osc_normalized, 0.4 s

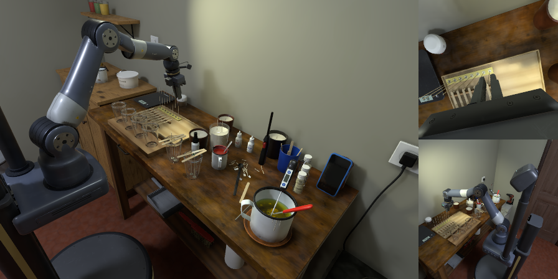R 651 96 144, 20 0 -98, 0 -100 0, 13. Base. Camera -57 -816 618, 61 58 -54, 71 -70 4

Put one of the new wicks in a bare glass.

[0.000, 0.004, -0.002, 0.001, -0.011, 0.000, 1.00, 0.000, 0.000, 0.000]
